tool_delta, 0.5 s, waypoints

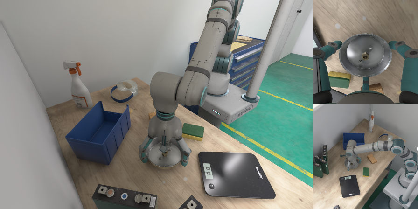R 22 510 398, 0 100 0, -81 0 58, 146, tips 0 -84 179, 71 41 179, -72 41 179. Camera 546, -1 59 81, 100 2 0

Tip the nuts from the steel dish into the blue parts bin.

R500500500500500500473t500522500i471484498m528484498
